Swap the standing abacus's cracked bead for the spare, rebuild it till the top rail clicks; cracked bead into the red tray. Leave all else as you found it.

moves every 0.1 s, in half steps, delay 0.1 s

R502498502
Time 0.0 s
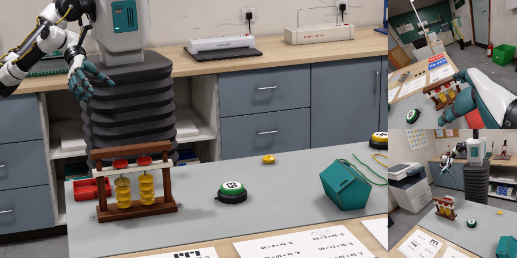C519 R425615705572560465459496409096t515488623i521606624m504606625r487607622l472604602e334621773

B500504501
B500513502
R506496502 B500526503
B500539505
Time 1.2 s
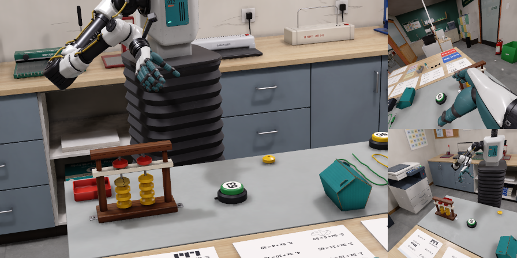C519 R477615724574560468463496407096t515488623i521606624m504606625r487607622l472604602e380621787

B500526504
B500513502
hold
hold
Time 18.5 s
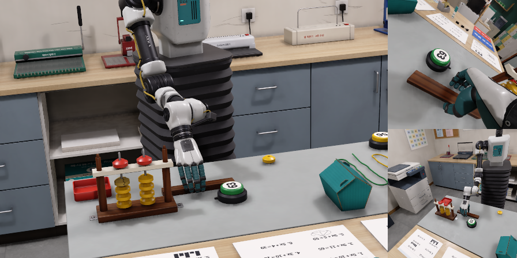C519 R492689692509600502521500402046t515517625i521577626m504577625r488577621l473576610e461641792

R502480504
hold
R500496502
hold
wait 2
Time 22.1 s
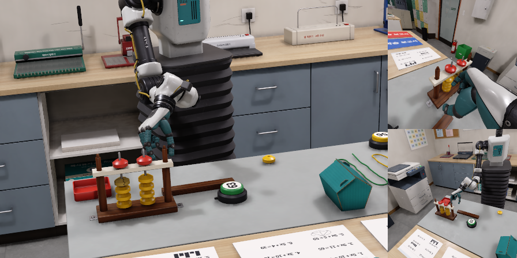C519 R467659681521588458422489438033t515514625i515579625m506544574r490540566l478539559e457642792

R474468491492538488500
R474466491492538490500
R474468491494538490500
R476472489492536488500
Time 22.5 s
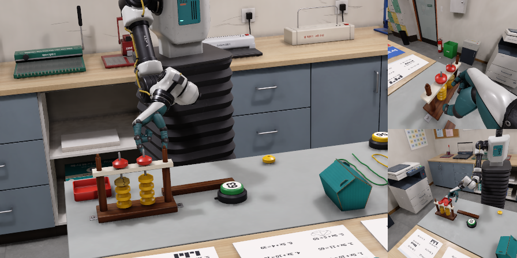C519 R461654678515584449408493461033t515514625i515579625m506544574r490540566l478539559e458640788

R480478488492536488500
R484482486492534490500
R487490476496524492500
R489502464498514496500
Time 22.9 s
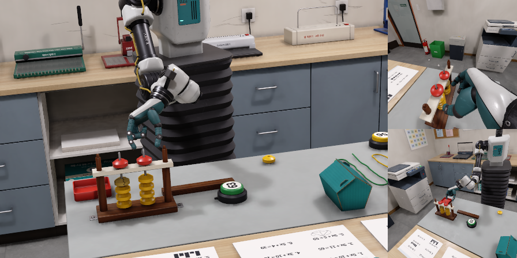C519 R457650675508580441401499484033t515514625i515579625m506544574r490540566l478539559e460636783

R495514458498506498500
R503524458
R507524464
R507520472500500500500
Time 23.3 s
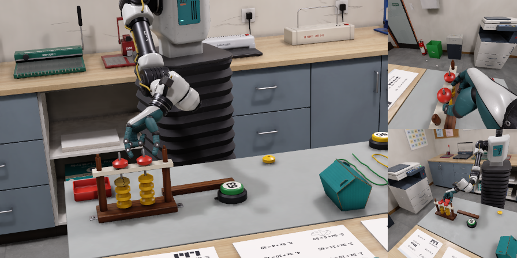C519 R456654666507580440401500488033t515514625i515579625m506544574r490540566l478539559e460631776

R506510486
hold
hold
Rt500505500i500495500
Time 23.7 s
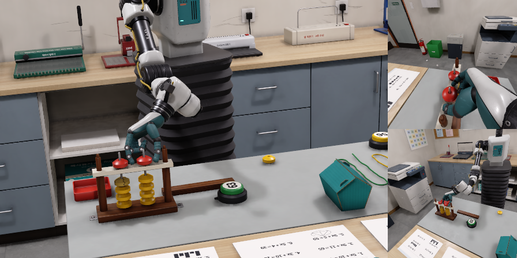C519 R456656663507580440401500488033t515514625i515579625m506544574r490540566l478539559e461627773

hold
Rt500505500i500495500
Rt500505500i500495500
Ri500495500
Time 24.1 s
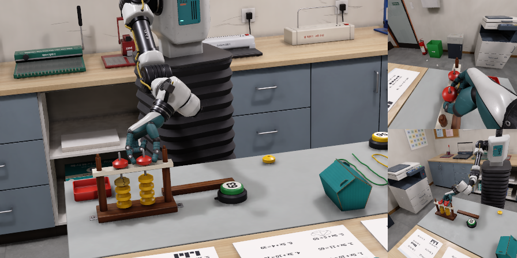C519 R456656663507580440401500488026t515519625i515574625m506544574r490540566l478539559e461627773

Rt500501500i500499500
Rt500506499i500494499m500500499l501500499
Rt501512497i501488497m500500497r500500497l501500497
Rt501516496i502484496
Rm500500497r500500497l501500497
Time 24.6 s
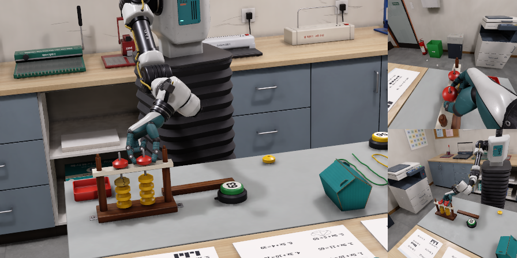C519 R456656663507580440401500488022t515521624i515572625m506544572r490540564l479539557e461627773

Rt502516497i502484497m500500497r500500497l501501498
Rm500500497l501501498
Rm500500497r500500497l500500498
hold
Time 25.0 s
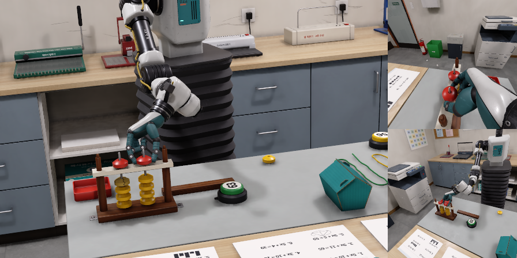C519 R456656663507580440401500488022t515521624i516572625m506544568r490540560l479540554e461627773

R500486502t501516497m500500497r500501497l500500498
R500468502
R502450502m501500497r500501498l500501498
R502438502
R502438504m500501498r500501499l500501499
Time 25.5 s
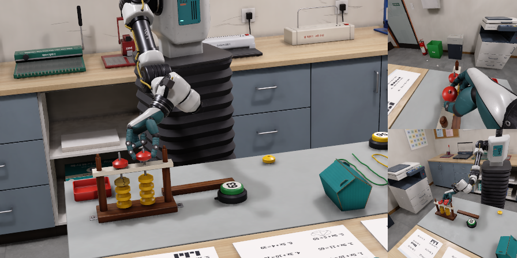C519 R456652663507580440401500488022t515521624i516572626m506544564r490541558l478540552e462627772

R500442504
R498460512500496500500
R495480526500488500500r500501499l500501500
R489512546500476502500
